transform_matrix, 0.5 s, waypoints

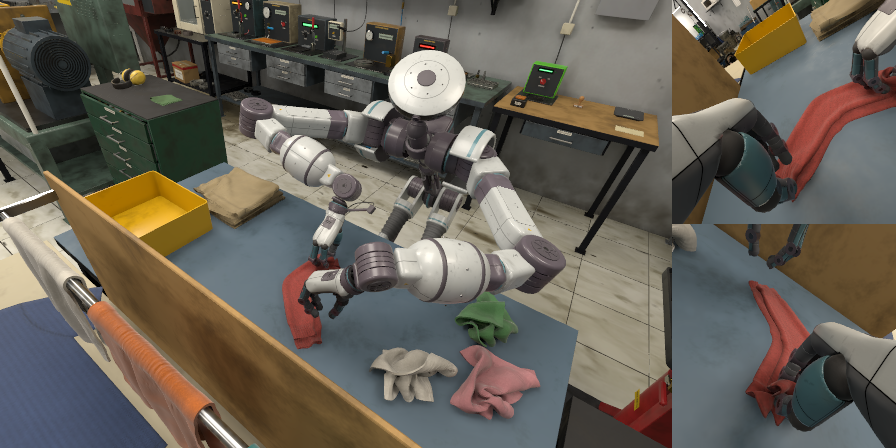R 632 -36 21, 4 1 -100, 100 -1 4, 2, tips 23 50 150, 30 70 152, 6 74 153. L 843 122 100, -1 0 -100, -26 97 0, 20, tips 21 -38 153, 30 -78 154, 6 -79 154. Base. Camera 1312 462 825, -65 -45 -61, -60 80 5
right matrix: 0.006 0.999 0.035 0.632 1.000 -0.006 0.007 -0.036 0.007 0.035 -0.999 0.021; gripper: 0.002; thumb: 0.023 0.050 0.150; index: 0.030 0.070 0.152; middle: 0.006 0.074 0.153
left matrix: -0.966 -0.258 -0.005 0.843 -0.258 0.966 0.002 0.122 0.005 0.003 -1.000 0.100; gripper: 0.020; thumb: 0.021 -0.038 0.153; index: 0.030 -0.078 0.154; middle: 0.006 -0.079 0.154
base: 0.000 0.000 0.000

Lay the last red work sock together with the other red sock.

right matrix: 0.006 0.999 0.035 0.637 1.000 -0.006 0.007 -0.037 0.007 0.035 -0.999 0.020; gripper: 0.000; thumb: 0.025 0.068 0.143; index: 0.029 0.055 0.148; middle: 0.007 0.066 0.150
left matrix: -0.966 -0.259 -0.005 0.844 -0.259 0.966 0.001 0.122 0.005 0.003 -1.000 0.100; middle: 0.006 -0.078 0.154
